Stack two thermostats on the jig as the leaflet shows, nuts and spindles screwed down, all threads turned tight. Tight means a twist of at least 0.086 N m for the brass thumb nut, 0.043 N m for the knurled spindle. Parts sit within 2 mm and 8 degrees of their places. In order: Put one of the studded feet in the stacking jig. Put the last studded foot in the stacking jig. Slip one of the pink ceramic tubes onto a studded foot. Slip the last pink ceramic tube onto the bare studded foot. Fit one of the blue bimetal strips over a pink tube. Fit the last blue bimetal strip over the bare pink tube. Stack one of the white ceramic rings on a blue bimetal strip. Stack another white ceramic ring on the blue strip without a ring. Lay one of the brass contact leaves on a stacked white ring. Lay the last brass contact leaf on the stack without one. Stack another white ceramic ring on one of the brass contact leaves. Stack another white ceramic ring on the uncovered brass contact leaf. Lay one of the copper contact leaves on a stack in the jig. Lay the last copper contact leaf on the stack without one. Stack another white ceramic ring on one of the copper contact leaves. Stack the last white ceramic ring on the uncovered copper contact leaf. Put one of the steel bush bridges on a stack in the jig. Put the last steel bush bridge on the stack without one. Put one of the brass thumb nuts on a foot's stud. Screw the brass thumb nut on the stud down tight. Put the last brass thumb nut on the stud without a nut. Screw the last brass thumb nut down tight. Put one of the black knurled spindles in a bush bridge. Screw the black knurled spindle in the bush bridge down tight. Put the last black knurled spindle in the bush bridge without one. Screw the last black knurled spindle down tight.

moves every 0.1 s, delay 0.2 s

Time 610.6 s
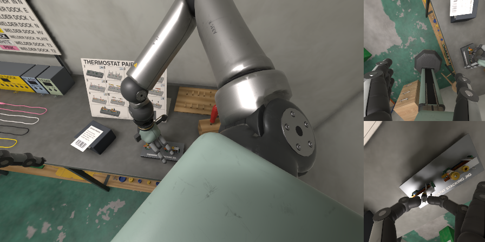C552 R467645330500600500575500434009t500486628i523603629m500512630r477602629e511520360 L415570264501600499561500579126t500576645i523426647m500426647r477426647e401487190 E448552

R500500499500547500500t500501499i500499501m500496498r500499501e502509504
R500500499500548500500i500497502m500495497r500495504
R500500499499548500500t500503499i500496503m500495497r500494505
R501500500499549501500i500496503r500494505
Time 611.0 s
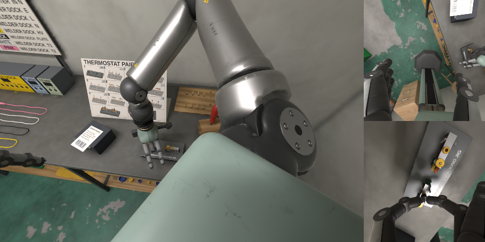C552 R467645329500600500526500403007t500486628i523602630m500511630r477602630e512523361 L415570264501600499561500579126t500576645i523426647m500426647r477426647e401487190 E448552

R501500500500549501500i500494505m500495498r500494505
R501500499500549500500t500504498i500494505r500495504e502508503
R501500499500548500500i500493505m500493497
R500500500499548500500
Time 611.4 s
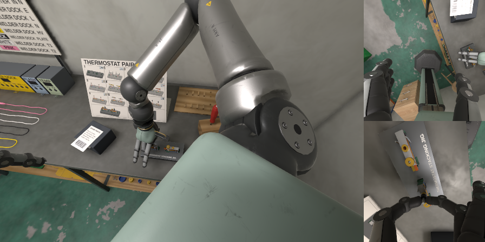C552 R467645330500600500454500411007t500486629i523596635m500510630r477595636e513525362 L415570264501600499561500579126t500576645i523426647m500426647r477426647e401487190 E448552

R501500500499548500500t500505497i500496503m500491496r500498501
R501500499500548501500t500506497i500495503m500491495r500497502
R501500499500549501500i500495503m500490495r500496502
R501500499500549500500t500507496m500489494r500495503
